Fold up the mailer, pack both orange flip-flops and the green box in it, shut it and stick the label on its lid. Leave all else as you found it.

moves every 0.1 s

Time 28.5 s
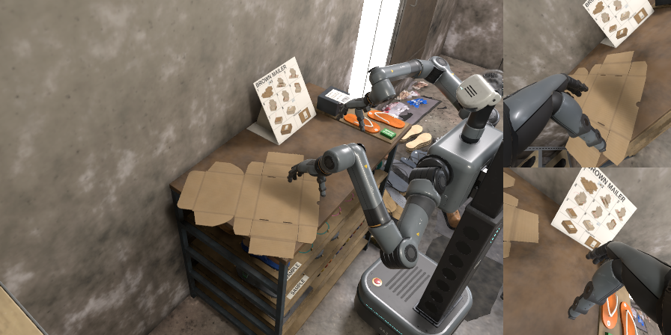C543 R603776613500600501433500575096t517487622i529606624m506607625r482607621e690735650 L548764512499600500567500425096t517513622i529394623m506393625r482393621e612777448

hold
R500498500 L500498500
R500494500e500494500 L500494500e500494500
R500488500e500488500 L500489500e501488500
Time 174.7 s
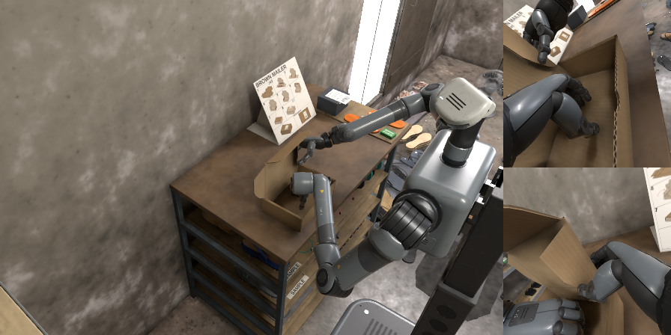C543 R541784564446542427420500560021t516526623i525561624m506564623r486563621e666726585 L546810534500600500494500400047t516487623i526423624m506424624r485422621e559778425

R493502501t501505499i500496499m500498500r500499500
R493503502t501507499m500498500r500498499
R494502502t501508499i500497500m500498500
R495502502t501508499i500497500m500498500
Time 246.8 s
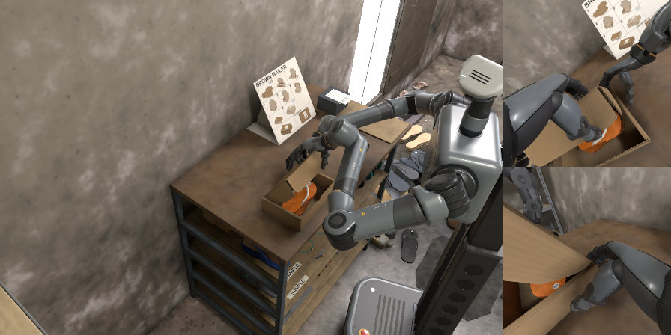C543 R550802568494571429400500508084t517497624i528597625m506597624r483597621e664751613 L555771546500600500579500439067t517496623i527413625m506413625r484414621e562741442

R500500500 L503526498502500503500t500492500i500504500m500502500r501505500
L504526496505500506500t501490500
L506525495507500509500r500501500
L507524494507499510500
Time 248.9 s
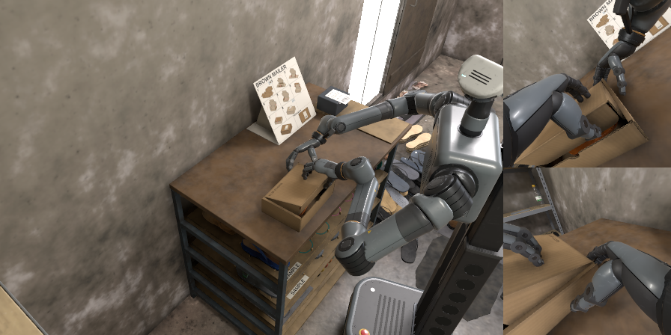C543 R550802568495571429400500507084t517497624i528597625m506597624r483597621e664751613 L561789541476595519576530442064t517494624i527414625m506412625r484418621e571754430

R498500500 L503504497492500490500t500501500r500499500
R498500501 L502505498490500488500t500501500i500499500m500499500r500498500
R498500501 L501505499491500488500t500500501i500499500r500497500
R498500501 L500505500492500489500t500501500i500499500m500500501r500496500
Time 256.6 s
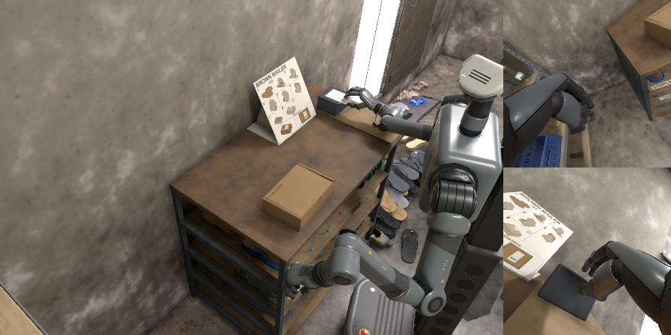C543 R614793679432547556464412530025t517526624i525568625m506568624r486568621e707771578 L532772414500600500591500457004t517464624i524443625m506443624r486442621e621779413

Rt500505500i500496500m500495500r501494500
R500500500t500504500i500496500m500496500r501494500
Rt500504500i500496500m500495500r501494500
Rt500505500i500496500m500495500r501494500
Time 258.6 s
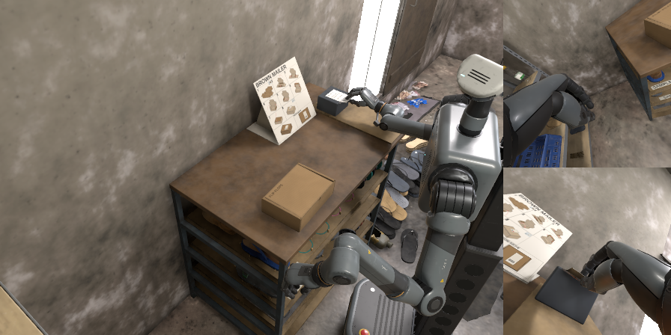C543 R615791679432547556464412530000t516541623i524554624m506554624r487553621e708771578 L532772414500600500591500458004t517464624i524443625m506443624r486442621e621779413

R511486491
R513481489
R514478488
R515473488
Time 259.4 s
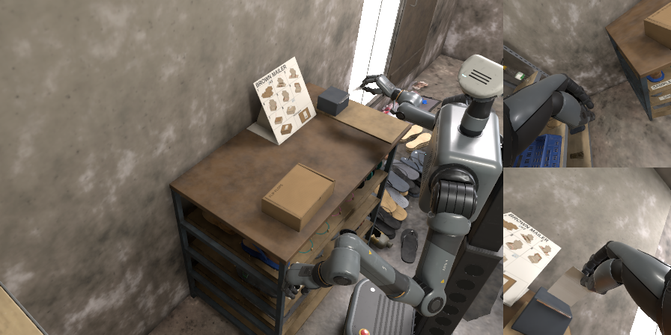C543 R626767670432547556464412530000t516541623i524554624m506554624r487551621e722765567 L532772414500600500591500457004t517464624i524443625m506443624r486442621e621779413

R500475499
R499485500
R500495500
hold
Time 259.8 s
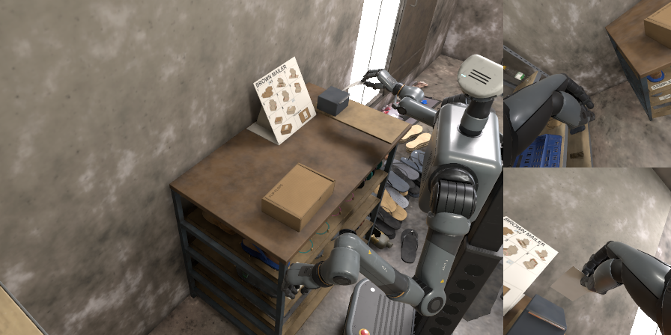C543 R626761669432547556464412530000t516541623i524554624m506554624r487551621e722764567 L532772414500600500591500457004t517464624i524443625m506443624r486442621e621779413

Rt502508498i500495499
hold
Re498503499
Re495506498
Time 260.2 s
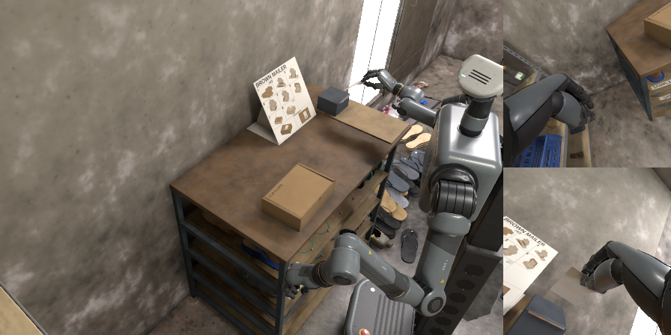C543 R626761670432547556464412530000t517541623i524554624m506554624r487551621e722764567 L532772414500600500591500458004t517464624i524443625m506443624r486442621e621779413

R500500501e493507498
Re493507498
R500500500e493507497
Re492508496
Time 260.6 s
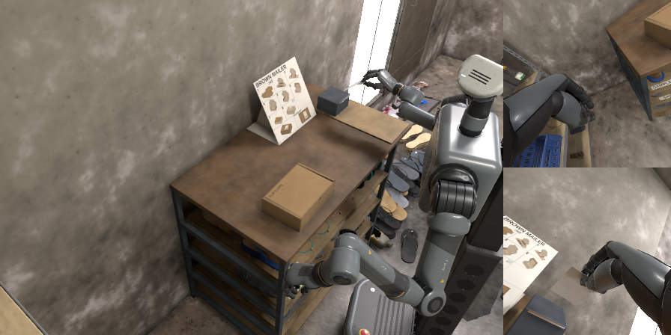C543 R626761670432547556464412530000t517541623i524554624m506554624r487551621e719767566 L532771414500600500591500457004t517464624i524443625m506443624r486442621e621779413

R500499500e491509496
Re490509496
R500499500501500501500e489509496
Re488510495
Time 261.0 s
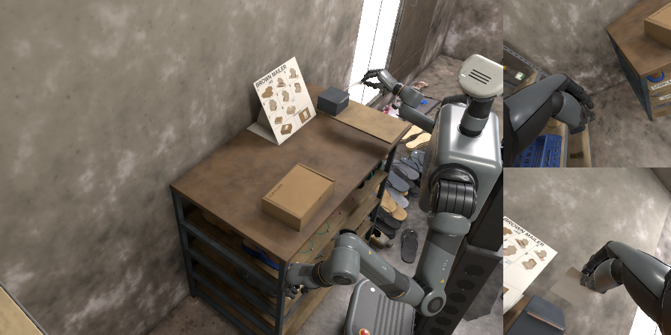C543 R626761670432546556464411530000t517541623i524554624m506554624r487551621e715771564 L532772414500600500591500457004t517464624i524443625m506443624r486442621e621779413

Re486511495
Re484511495
Re482512495
R497500497e481512493
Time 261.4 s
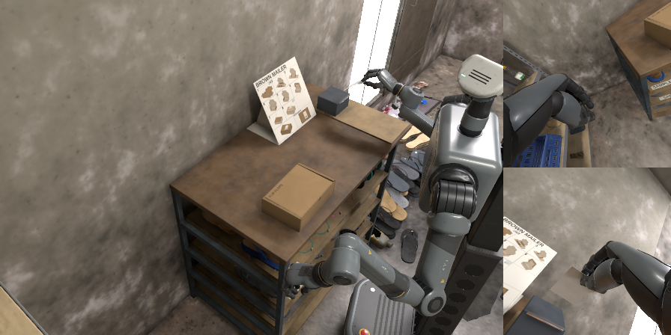C543 R626761669432547556464412530000t517541623i524554624m506554624r487551621e708776562 L532772414500600500591500457004t517464624i524443625m506443624r486442621e621779413

R483500487e485510491
R468500476e490507490
R458500468e491506489 L500501499
R453499464500500499500e490505490 L500501504500501500500
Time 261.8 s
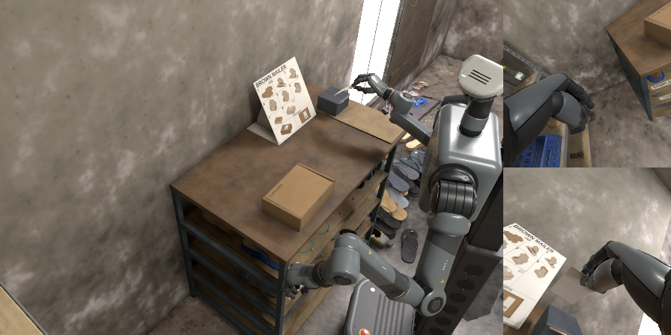C543 R614762660432547556464411530000t517541623i524554624m506554624r487551621e702780557 L532772414500600500591500457004t517464624i524443625m506443624r486442621e621779413

R452499463 L498500521500506500500
R452500463 L496499539500510500500
R452501464 L495499551500513500500
R453501463 L494499557500515500500
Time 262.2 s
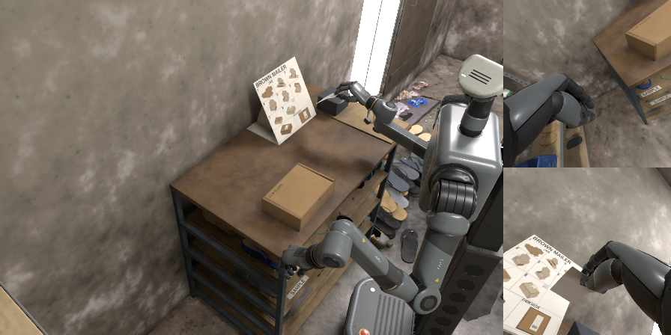C543 R592761644432547557464412530000t517541623i524554624m506554624r487551621e696783554 L531772429500600500584500446004t517464624i524443625m506443624r486442621e618779415

R456500460500499499500e490504503 L494499559500516500500
R460500457e496501509 L494500559500516500500
R465500454e501498514 L495499559500515500500
R471500451e500499510 L495499559501515500500
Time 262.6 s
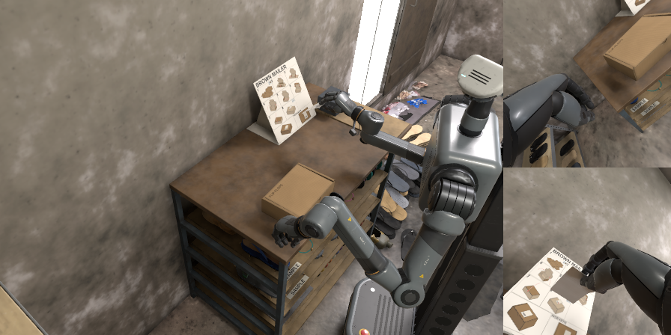C543 R574761625432547557463412529000t517541623i524554624m506554624r487551621e693783557 L528772455500600499569499427004t517464624i524443625m506443624r486442621e609778419

R478501448e500500505 L495499559501516500500
R483501446e499501499 L494499559501516500500
R487501445e498500499 L494499558501515501500
R489502445e496501494 L495499558501515501500
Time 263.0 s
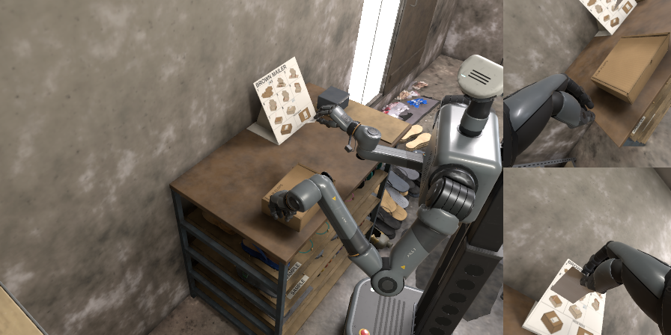C543 R565762598432547557463412529000t517541623i524554624m506554624r487551621e693784557 L526771485500600499547499412004t517464624i524443625m506443624r486442621e598776427

R490501445500499499500e493502498 L495499559501515500500
R490501445e489503501 L495500559501516500500
R490502446e485503502 L494500559501516500500
R489502445e479504503 L494499559501515500500
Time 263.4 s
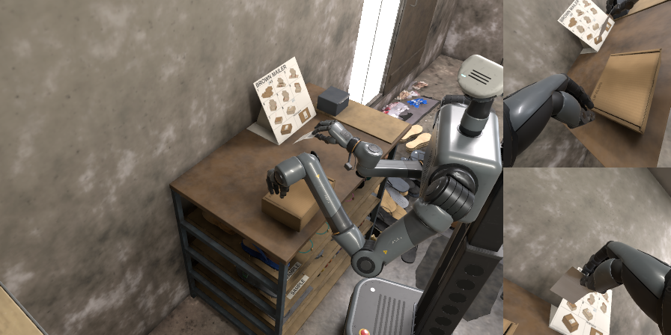C543 R561762573432547556463412529000t517541623i524554624m506554624r487551621e688785556 L523771511501600500524499403004t517464624i524443625m506443624r486442621e586771439

R489501445500500499500e474504505 L495499559501515501500
R490501445e469504503 L496500558501515501500
R490501445e463503506 L497501556501514500500
R490502446e456501509 L500504554501512500500
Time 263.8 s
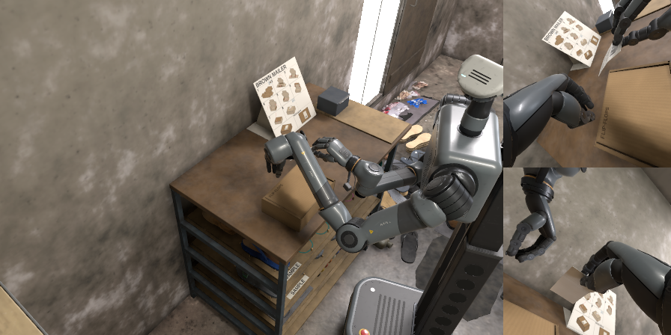C543 R556762548433547557462412529000t517541623i524554624m506554624r487551621e674787559 L522772536501600499502499400004t517464624i524443625m506443624r486442621e576763455

R491507450e462499499 L506508548501508501500e492485525
R493513458e476500486 L512511541501504501500e495490516
R496519475e491501489 L514511532e497494510
R499522491e500500498 L513510524501500500500e497495504
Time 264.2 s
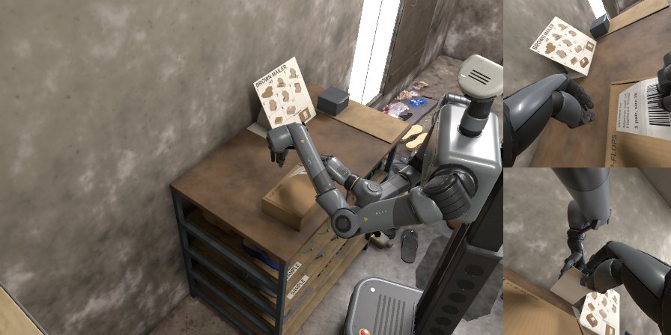C543 R554768534433547557462412529000t517541623i524554624m506554624r487551621e663787556 L526776552500600499496499400004t517464624i524443625m506443624r486442621e573757463

R500514499 L507506513e497497500
hold
L500500500
R500500500500500499500
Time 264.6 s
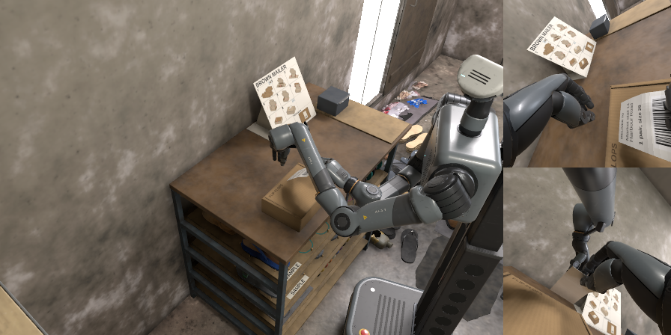C543 R554772533433548556462412529000t517541623i524554624m506554624r487551621e663787556 L527777555500600500496500400004t517464624i524443625m506443624r486442621e573757463

hold
hold
R496511504503500505500 L503502499
R492522506506500508500 L505504496
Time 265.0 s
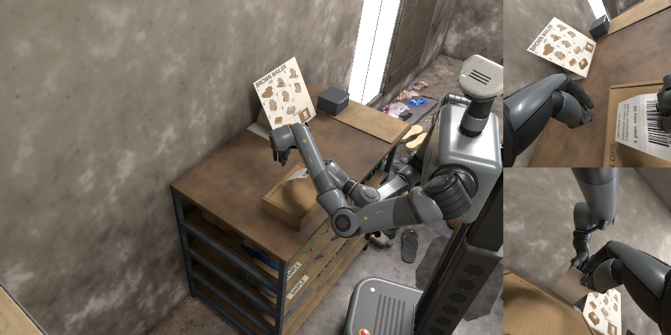C543 R553773534432545557464411528000t517541623i524554624m506554624r487551621e663787557 L528778555500600500496500400004t517464624i524443625m506443624r486442621e573757463

R495523503503500504500 L505505495
R501519498498500498500 L506506495
R505515496495500493500 L507505495
R505512496494500491500 L508505494
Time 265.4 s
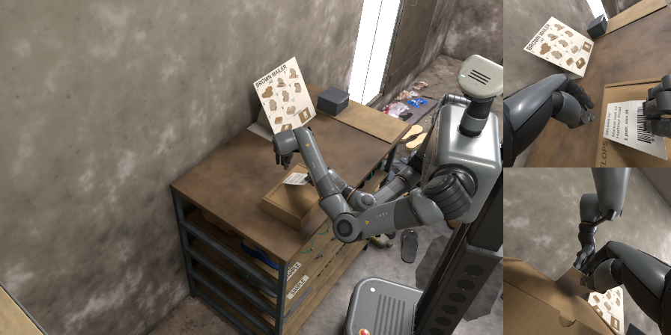C543 R553783534433548556462412529000t517541623i524554624m506554624r487551621e663787558 L531780553500600500496500400004t517464624i524443625m506443624r486442621e575760460

R503509498493500491500 L513509490
R502509499493500491500 L518513486
R501507499494499492500 L518515487
R501505499495500493500 L514515489
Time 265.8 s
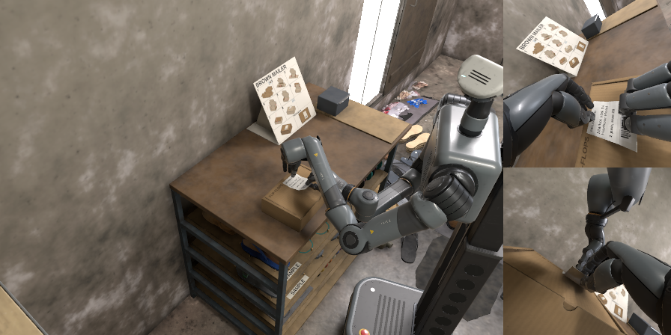C543 R554787533440562551451421537000t517541623i524554624m506554624r487551621e666787554 L538786547500600500496500400004t517464624i524443625m506443624r486442621e579766454

R501502500497500496500 L510514492
L508513495
L505513497
L503513498
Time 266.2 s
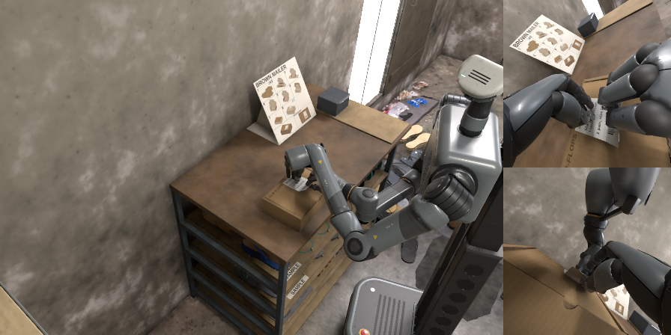C543 R554788533441564550449423538000t517541623i524554624m506554624r487551621e667787553 L541791545500600500496500400004t516463624i524443625m506443624r486442621e583770450

L501512499
R500499499i500494497 L500513499
L500513499t501501500
hold
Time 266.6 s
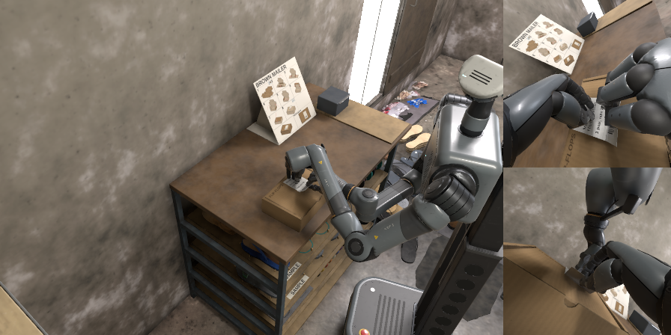C543 R554788533441564550449423538000t517540624i524553624m506553624r487551621e667787553 L541792545499600500496500400003t516463623i524443625m506443624r486442621e583770450

hold
hold
R500497499t501508497i500497499m500498499
Rt500503499i500499500m500499500 Lt501501501
R500496499t500499500i500501500m500501500r500501500
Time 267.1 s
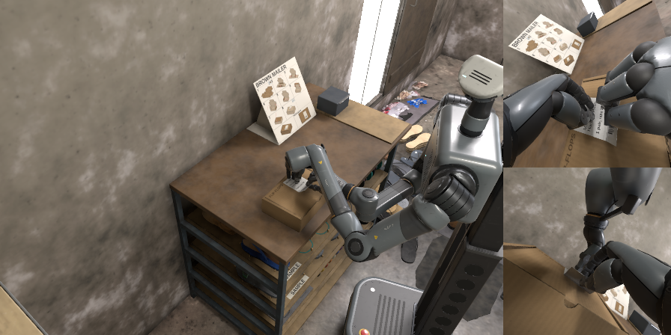C543 R554788533441564550449423538000t517539624i524553624m506553624r487551621e667787553 L541792545499600500496500400004t516463623i524443624m506443624r486442621e583770450

Rt500499500i500501500m500502500r500502500
R501497498t500499500i500503500m500503500r500503500 Lt502502501
R503497497t500499499i500503500m500503500r500503500 L500512500
R506497495t500496499i501506500m500506500r499507500
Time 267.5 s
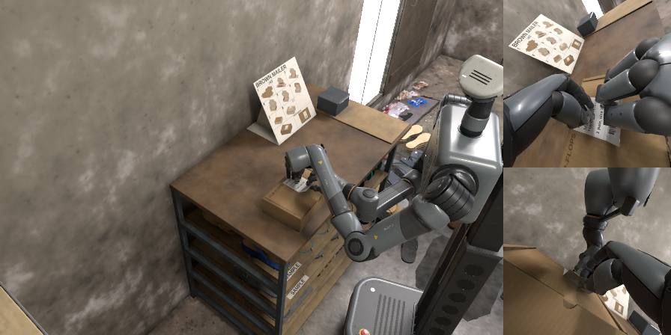C543 R554788533441564550449423538005t517534625i524556624m506556624r487554620e667787553 L541792545499600500496500400004t517463623i524443624m506443624r486442621e583770450

R509496492t500493498i501510501m500509500r499511500
R513495489499500500500t500494498i501508501r499509500
R516494486t500496498r499506500 Lt497500500
R518493483500500500500t499498498 Lt496498500
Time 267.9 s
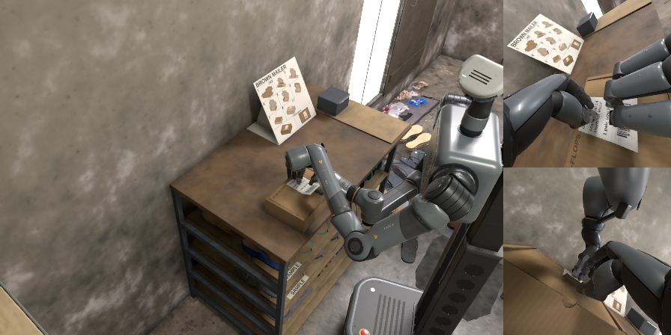C543 R559787530442564550449423539022t518526624i525565625m506564624r486564620e670787551 L542792545500600500496500400007t523467624i524443624m506443624r486442621e583770450

R520491485t499500498
R522484499t498502498 Lt494496499
R521482520t499502501 L497511499t493497499
R519483534t500502501 L497503501t492498499
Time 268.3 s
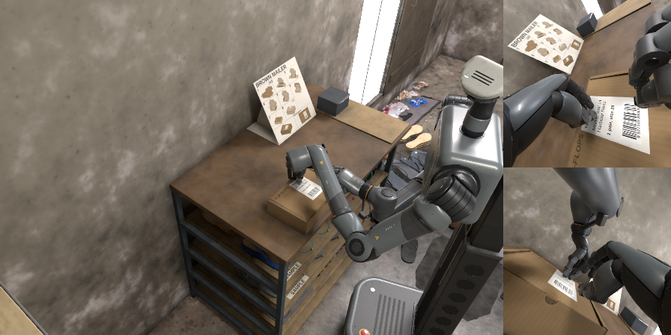C543 R567782529441564550449423539022t517526622i525565625m506565624r486565620e677787553 L542792545500600500496500400004t521464624i524443624m506443624r486442621e583770450

R518486540 L495496502t492499499
R518487541 L488494508
R520486540e526487532 L483496512t501501500
R522486540 L488503510t503501500
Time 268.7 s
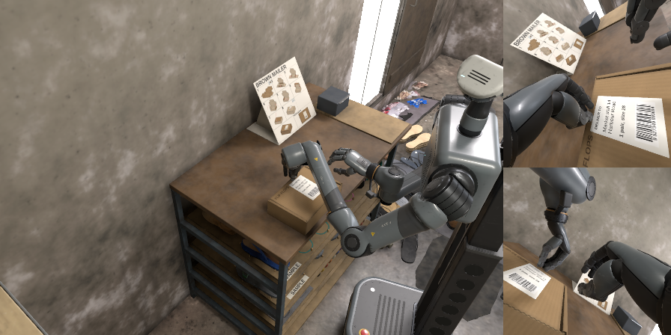C543 R577775548442564549449424539020t517528623i525565625m506565624r486565620e689783566 L537790548500600500496500400003t513462623i524443624m506443624r486442621e580767453

R520488538 L496510505
R511493523 L499508501t502501500
hold
L499500499
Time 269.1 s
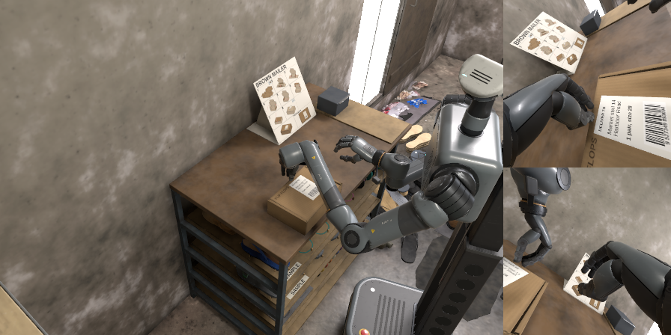C543 R583771559441564549449423539020t517528623i525565625m506565624r486565620e697778573 L536792549500600500496500400004t515464623i524444624m506443624r486442621e580766454

R498501500500500500500 L502495497t502496500i500501500m500501500
R500501500 L517494486t502492498i500504499m500502499
L531498477t501490497i500506498m500503499
L525506481t500503501i500498501m500499501
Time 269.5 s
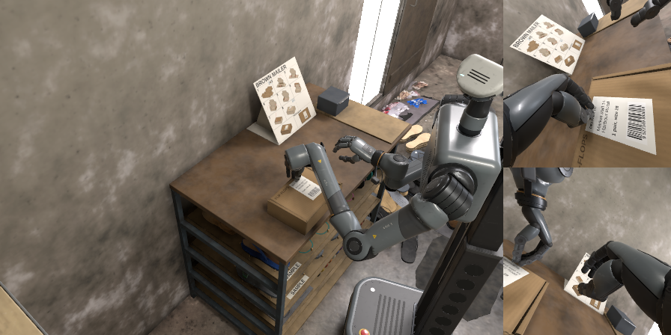C543 R582772559441564549449423539020t517528623i525565625m506565624r486565620e697778574 L543790544500600500496500400000t517458622i524446624m506444624r486442621e584770448

L510511492i500497501
L501509500m500498501
R498501502 L499505501
L499500500t499503501i500497501
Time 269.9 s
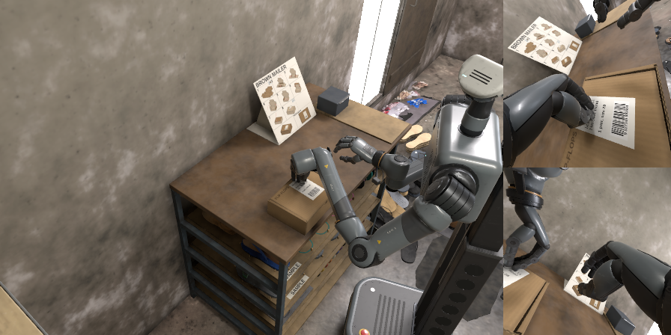C543 R583771558441564549449423539020t517528623i525565625m506565624r486565620e697778573 L546792542500600500496500400000t517461623i524445624m506444624r486442621e586772446

L500495499t499503501m500498501
L507494494
L514498489
L512506491
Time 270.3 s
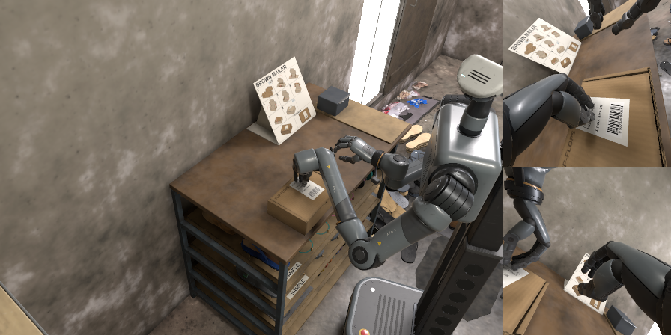C543 R582771559441564549449423539020t517528623i525565625m506565624r486565620e697778573 L549791539500600500496500400005t516464624i524442625m506443625r486442621e587773444

L505511497t500499500i500501500
L500508500
L499506500
L499501500
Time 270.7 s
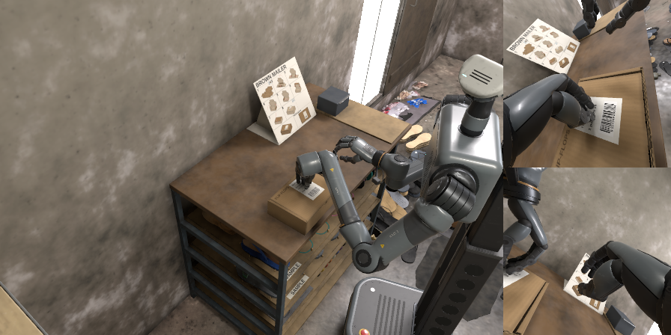C543 R583771558441564549449423539020t517528623i525565625m506565624r486565620e697778573 L550792538500600500496500400005t516464624i524443625m506443625r486442621e588773442

L500496499t501499499i500500499
L507495495e505504497
L513498490e510506493
L510505492
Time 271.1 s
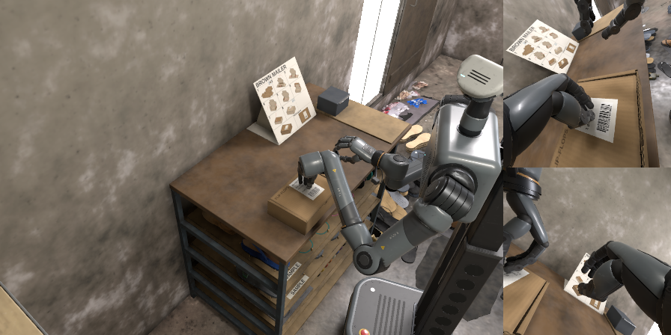C543 R582771559441564549449423539020t517528623i525565625m506565624r486565620e697778573 L553791536500600500496500400003t517463623i524443624m506443625r486442621e590775441

L504510497
L500509500
hold
Lt500498500m500501500
Lt500494498i500502499
Lt501490497i500504499m500502499
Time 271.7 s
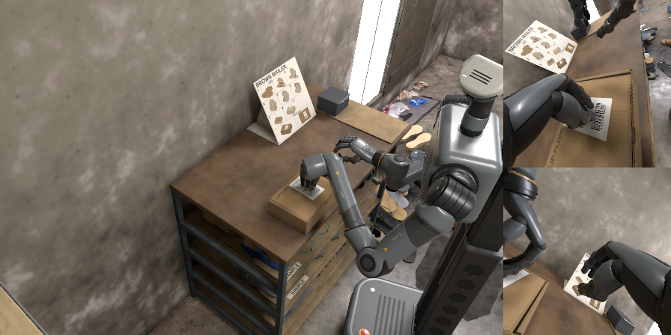C543 R583771558441564549449423539020t517528623i525565625m506565624r486565620e697778573 L554792535500600500496500400003t517463623i524443624m506444624r486442621e591775440

Lt501491497
hold
Lt500497499
L500502499t500498500
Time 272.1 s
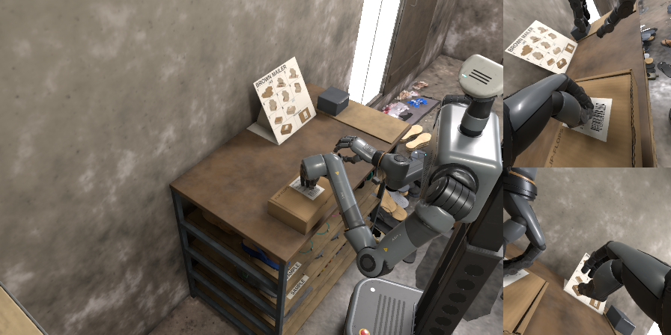C543 R583771559441564549449423539020t517528623i525565625m506565624r486565620e697778573 L554792536500600501496501400000t517457621i524446623m506446623r486442621e591775440

L500495501499502500500t500499500
L503492500500503500500t500506502i500497501m500497501
L508495495500502500500
L509500493m500498501
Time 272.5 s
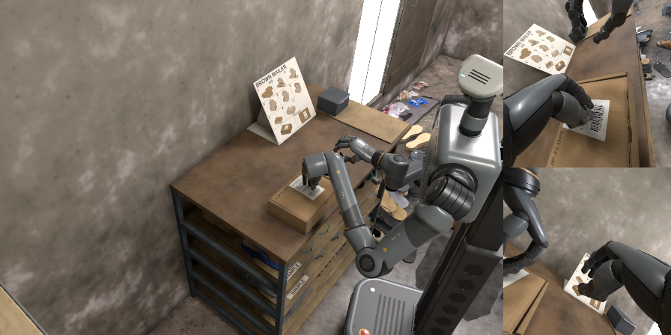C543 R582771559441564549449423539020t517528623i525565625m506565624r486565620e697778573 L556791534500600500493500400002t517462623i524443624m506443624r486442621e591775439

hold
hold
hold
L500506500
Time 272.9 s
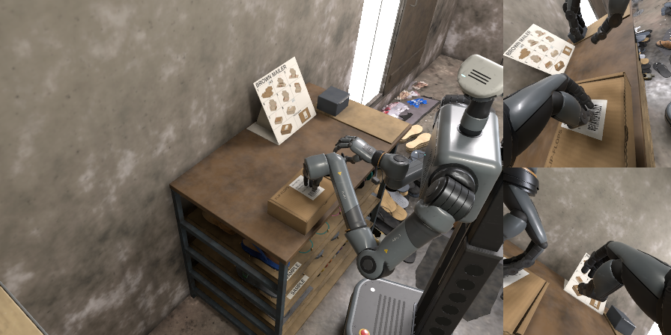C543 R582771559441564549449423539020t517528623i525565625m506565624r486565620e697778573 L557791534500600500493500400003t517463623i524443624m506443624r486442621e592775438

L501511499
L501508499
L501505500
L500500500
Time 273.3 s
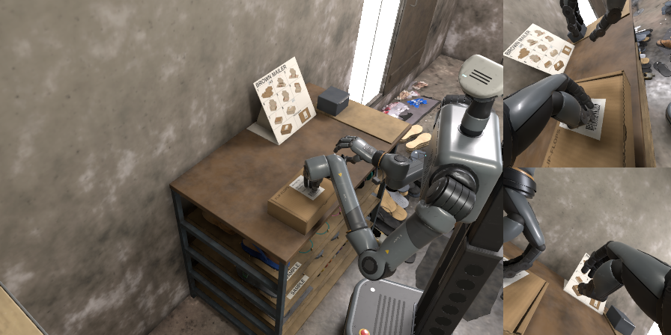C543 R583771558441564549449423539020t517528623i525565625m506565624r486565620e697778573 L557792534500600500493500400003t517463623i524443624m506443624r486442621e592776438

L501495499m500499501
L505494496t500501500
L509498493
L507506495
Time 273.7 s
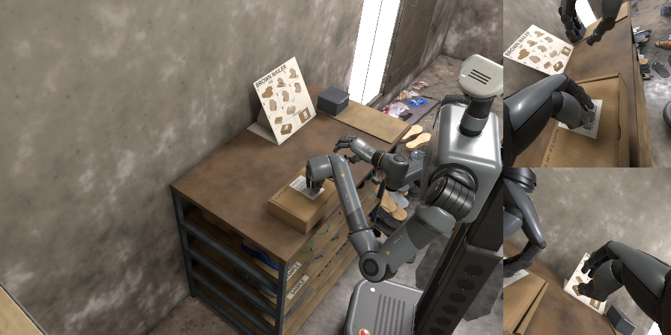C543 R582771559441564549449423539020t517528623i525565625m506565624r486565620e697778573 L559791532500600500493500400004t517464623i524443624m506442625r486442621e593776436

L502510498
L500509500
L499507500
L497507501
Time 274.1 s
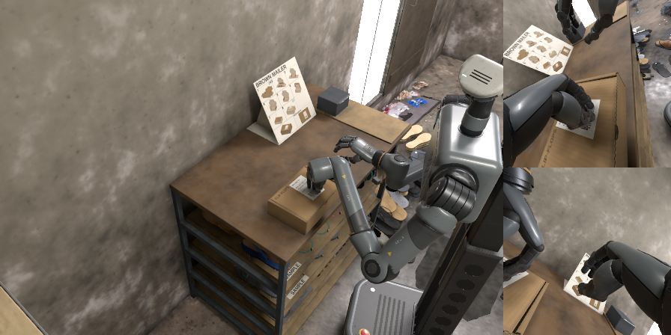C543 R583771558441564549449423539020t517528623i525565625m506565624r486565620e697778573 L560792532499600500493500400004t517464623i524443624m506443624r486442621e594776436

L494507503t500499500
L492507505
L490507507
L490507507t498498500
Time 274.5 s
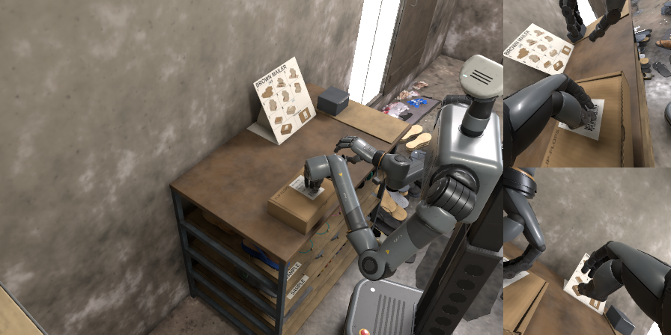C543 R583771558441564549449423539020t517528623i525565625m506565624r486565620e697778573 L558792534500600500493500400004t519464624i524443624m506444624r486442621e592776438

L490507506t497498500i500499501
L492507505m500498501
L493507504
L495507503t496499500m500498501
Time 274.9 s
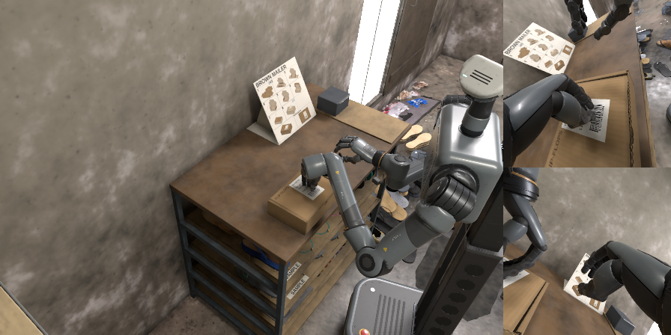C543 R583771558441564549449423539020t517528623i525565625m506565624r486565620e697778573 L555792536500600500493500400003t518463624i524444625m506444624r486442621e590775440

Lm500498501
hold
Li500498501m500497501
L497506500t497502500i500496501m500496501r500499500
L497497499t498509500i501489501m500489501r499493500
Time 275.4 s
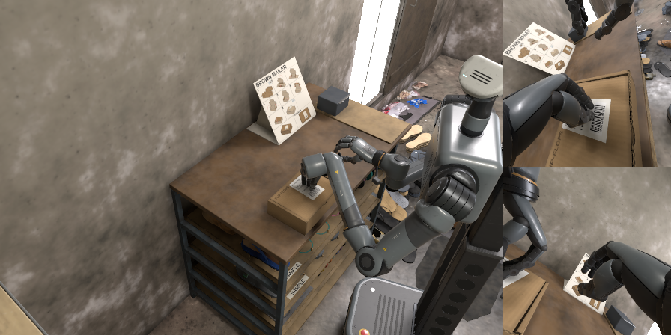C543 R583771558441564549449423539020t517528623i525565625m506565624r486565620e697778573 L555792536500600500493500400002t516462624i524444625m506443624r486442621e590775440

L496486495t498517499i502482500m500484500r499488500
L491477484t501513499i501486499r499491500
L484474471t502507500i501495499m500495499r499493500
L477478460m500501500r500497500e496494483
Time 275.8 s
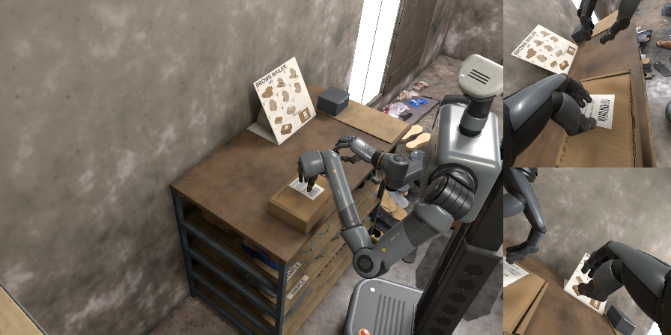C543 R582771559441564549449423539020t517528623i525565625m506565624r486565620e697778573 L550784529500600500493500400032t515477623i526428625m506428624r485431621e588772437

L473483455i500502500
L471486454
L470486454
L470485453
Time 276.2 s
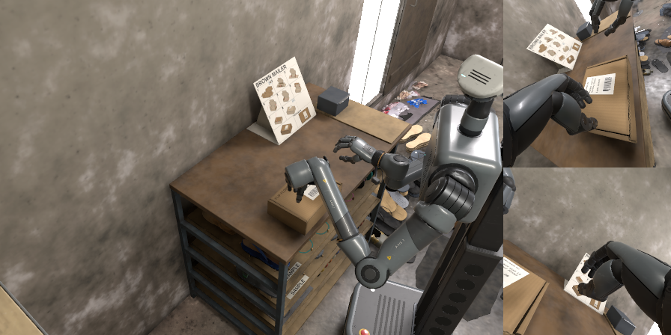C543 R582771559441564549449423539020t517528623i525565625m506565624r486565620e697778573 L538777509500600500493500400030t516477624i526430625m506430625r485430621e586769427

L472485454
L475487459
L479490467
L488494482
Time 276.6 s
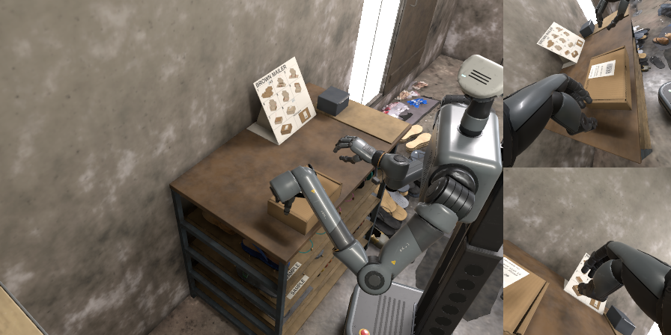C543 R582771558441564549449423539020t517528623i525565625m506565624r486565620e697778573 L527771490500600500493500400030t516477624i526430625m506430625r485430621e584764420

hold
hold
hold
hold
